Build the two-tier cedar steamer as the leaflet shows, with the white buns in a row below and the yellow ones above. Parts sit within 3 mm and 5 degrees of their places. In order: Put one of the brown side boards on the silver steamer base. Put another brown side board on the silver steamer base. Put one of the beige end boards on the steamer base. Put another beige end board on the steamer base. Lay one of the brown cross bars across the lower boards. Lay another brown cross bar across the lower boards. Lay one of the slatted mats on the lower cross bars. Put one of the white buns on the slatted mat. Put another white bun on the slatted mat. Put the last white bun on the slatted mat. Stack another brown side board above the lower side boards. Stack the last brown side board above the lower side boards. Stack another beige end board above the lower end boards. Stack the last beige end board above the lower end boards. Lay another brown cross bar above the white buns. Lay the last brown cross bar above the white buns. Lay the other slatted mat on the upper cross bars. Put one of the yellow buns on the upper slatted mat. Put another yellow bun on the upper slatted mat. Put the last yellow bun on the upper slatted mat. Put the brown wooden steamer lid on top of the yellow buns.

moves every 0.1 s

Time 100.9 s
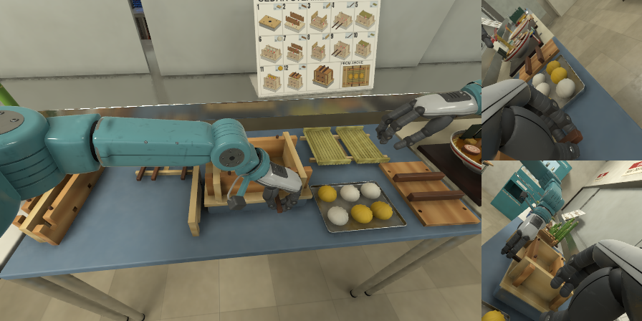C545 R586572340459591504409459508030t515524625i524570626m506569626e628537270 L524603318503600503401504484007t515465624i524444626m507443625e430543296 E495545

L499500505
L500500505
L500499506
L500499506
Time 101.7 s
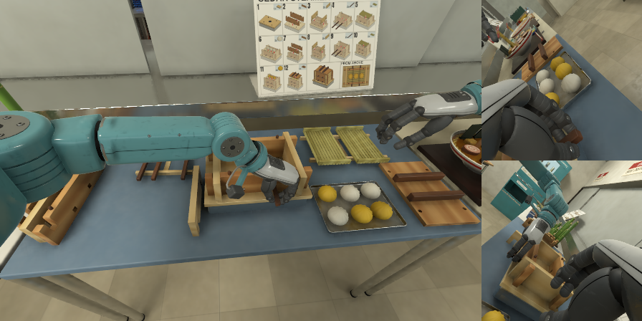C545 R586572340459591504409459508030t515524625i524570626m506569626e628537270 L523603323503600502401504484007t515465624i524444626m507443625e431544296 E495545

L500500506e503498500
L499500506
L499500504
L500500502
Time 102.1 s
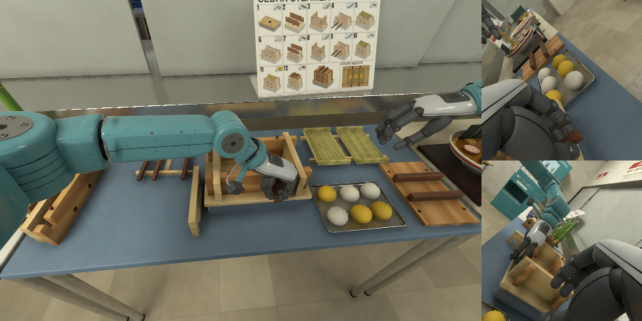C545 R586573340459591504409459508030t515524625i524570626m506569626e628537270 L523604325503600502401504484007t515465624i524444626m507443625e432545296 E495545

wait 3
Lt501493498i499503499m500503498
L500500501t501500500i500501500m500501500
Lt500501500i500499500m500499500
Lt500501500i500498500m500498500
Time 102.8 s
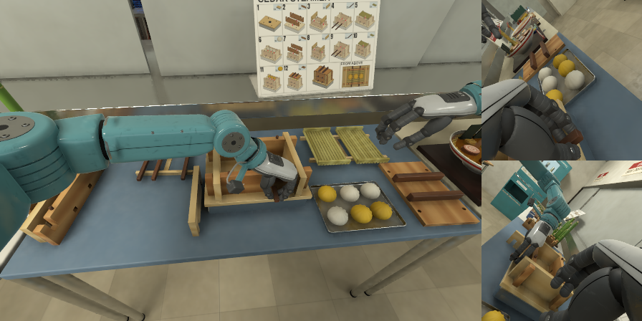C545 R586572340459591504409459508030t515524625i524570626m506569626e628537270 L523604326503600502401504484010t515467625i525443626m507442626e432545296 E495545

Lt500502500i500498500m500498500
L500500498t500502500i500497500m500497500
L501500485t500504500i500494500m500496500
L502500473t500502500
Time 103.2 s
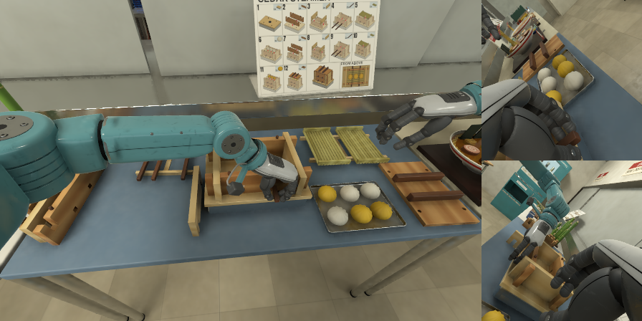C545 R586573340459591504409459508030t515524625i524570626m506569626e628537270 L523604323503600502401504484016t515470625i524439626m507438625e431544296 E495545

L501500474
L499500482i499499500
R500500500 L492500491e491495499
L486500499e488496498
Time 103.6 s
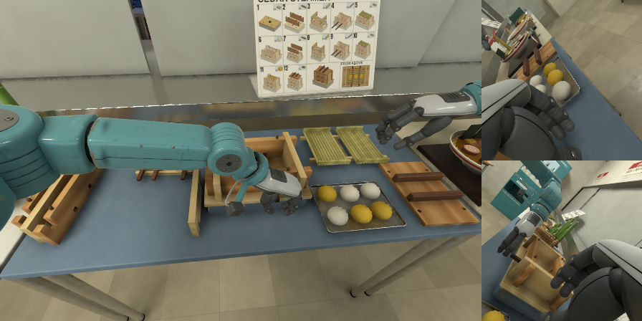C545 R585572340459591504409459508030t515524625i524570626m506569626e628537270 L523604315503600502401504484020t515471625i524436626m507436625e428542295 E495545

L488500506
L495500511
L499500514
L499500514
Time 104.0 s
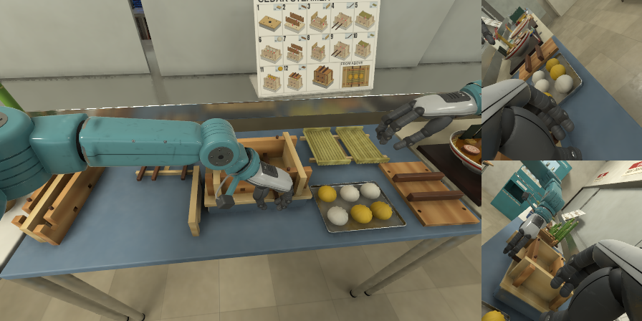C545 R586572340459591504409459508030t515524625i524570626m506569626e628537270 L519604319503600502401504484020t515471625i524436626m507436625e426542295 E495545

L499500508
hold
hold
L500499498m500499500
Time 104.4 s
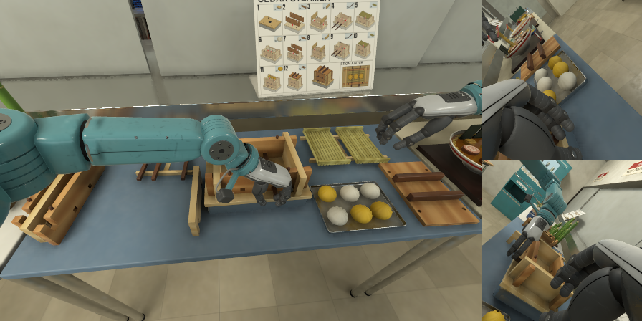C545 R586572340459591504409459508030t515524625i524570626m506569626e628537270 L519604321503600502401504484020t515471625i524436626m507436625e427543295 E495545

L500495495
L500484496
L499471499
L493457503e493476498
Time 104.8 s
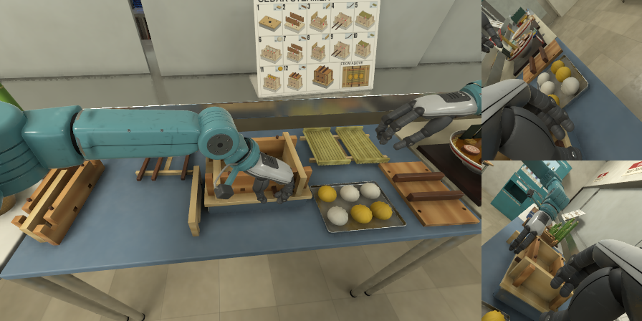C545 R586572340459591504409459508030t515524625i524570626m506569626e628537270 L519597320503600502401504484020t515471625i524436626m507436625e426539295 E495545

L483452507499501501500e485475495
L466462514499502501500e475486492
L450477521e466498489
L441490525499502500500e464506487
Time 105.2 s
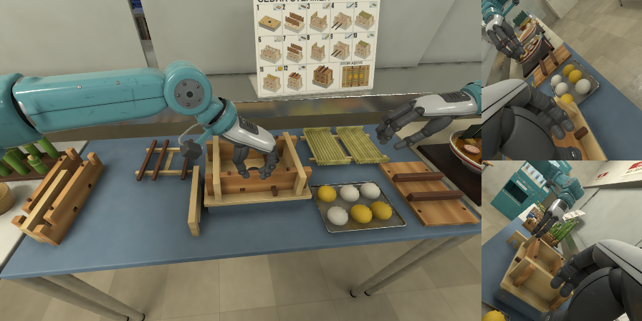C545 R586572340459591504409459508030t515524625i524570626m506569626e628537270 L505581325503600502401503485020t515471625i523436626m507435625e416533291 E495545

L439498525499503501500e468509487
L438501525500503501500e473509488
L438501526500503501500e477508488
L438500526499503501500e483506490
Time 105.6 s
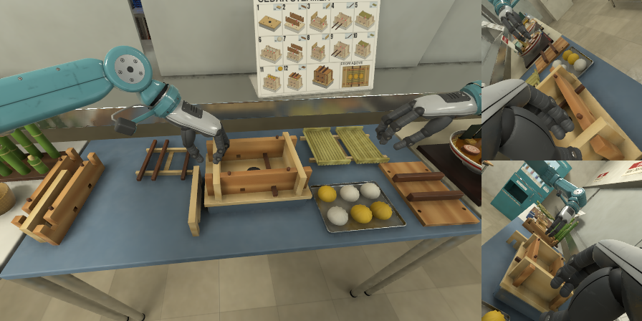C545 R586572340459591504409459508030t515524625i524570626m506569626e628537270 L479581336502600501401503490020t515471625i523436626m507435625e403537286 E495545

L439500525499503502500e488504492
L439500526500503502500e493503495
L439501526e499502501
L441507525500502501500e504503503
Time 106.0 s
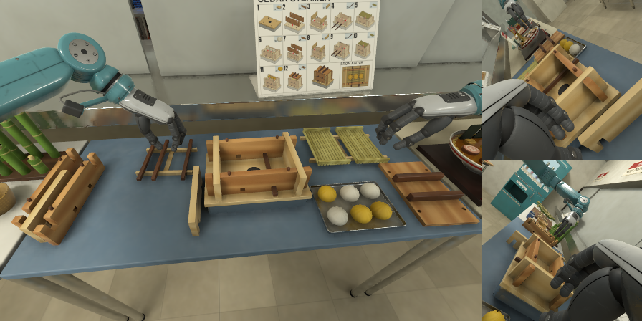C545 R586572340459591504409459508030t515524625i524570626m506569626e628537270 L455581345501600501400501494020t515471625i523436626m507435625e400539284 E495545

L446516522499502502500
L461531516499502502500
L477542510
L490549505
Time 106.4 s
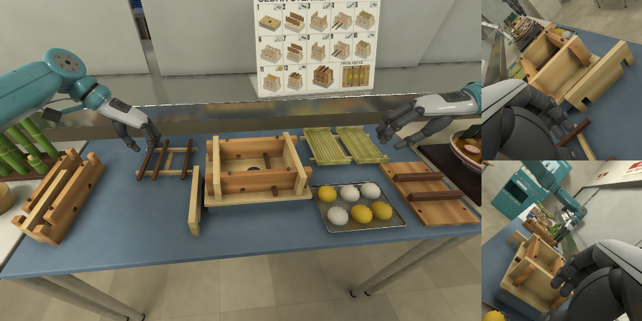C545 R586572340459591504409459508030t515524625i524570626m506569626e628537270 L435592353501600499400501496020t515471625i523436626m507435625e404544286 E495545

L497549502
L500540501
L500529501501500501500
L501515500
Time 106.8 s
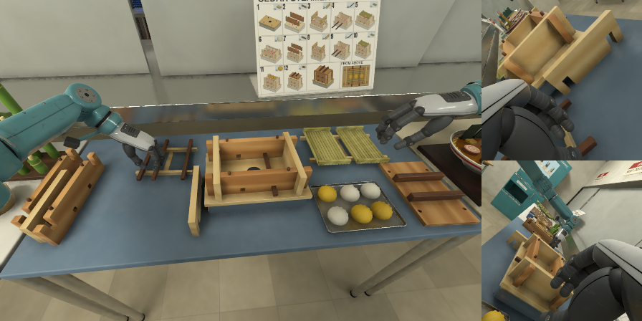C545 R586572340459591504409459508030t515524625i524570626m506569626e628537270 L434609354500600500400500496020t515471625i523436626m507435625e408552287 E495545

hold
hold
L500506500
L501512500
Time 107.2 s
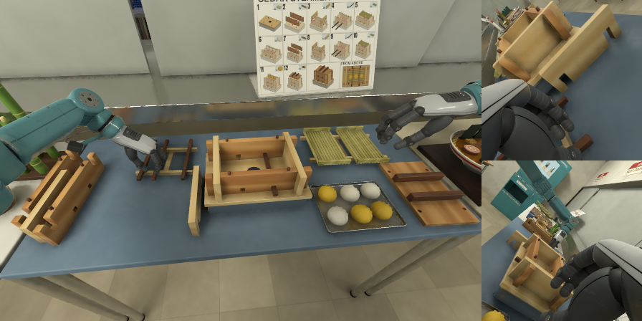C545 R586572340459591504409459508030t515524625i524570626m506569626e628537270 L434611354500600500400500496020t515471625i523436626m507435625e408553287 E495545

L501517500
L500517500
L500511500
hold
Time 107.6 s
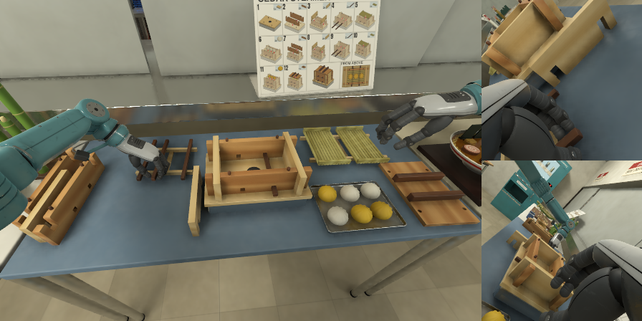C545 R586572340459591504409459508030t515524625i524570626m506569626e628537270 L434617354500600500400500496020t515471625i523436626m507435625e410557288 E495545

hold
hold
Lt500494500i500507500m500505500
hold
Lt500494500i500507500m500506500
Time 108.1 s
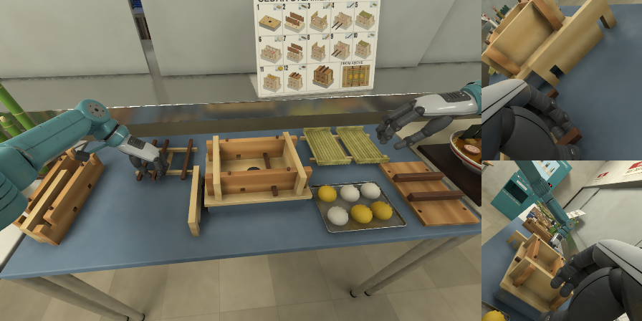C545 R586572340459591504409459508030t515524625i524570626m506569626e628537270 L434618354500600500400500496012t515467625i524441626m507439626e410557288 E495545

Lt500494500i500507500m500506500
Lt500499499i500502499m500506499
Lt501495498i500504498m499502499
Lt502489496i499505497m499503497
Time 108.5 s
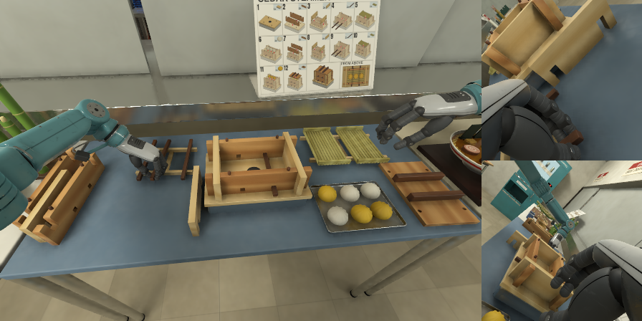C545 R586572340459591504409459508030t515524625i524570626m506569626e628537270 L434617354500600500400500496009t515467625i524444626m507443626e410557288 E495545

Lt502483495i499507498m499504497
L503494497m500505497e492494497
L507483490i498508497e477489491
L515475481m499507498e466487484
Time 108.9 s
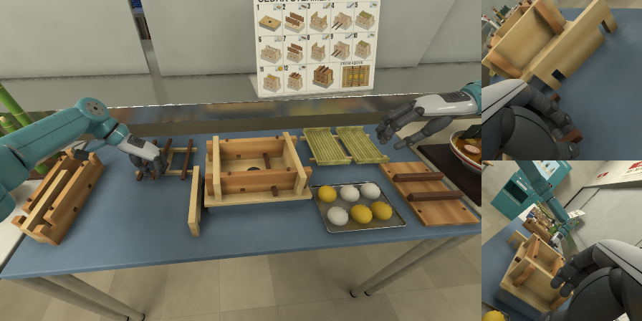C545 R586572340459591504409459508030t515524625i524570626m506569626e628537270 L435615352499600500400499496007t515465625i525443626m507442625e406554286 E495545

L525473472500499499500m499507497e464487480
L533473466
L538472462
L542472460499499498500
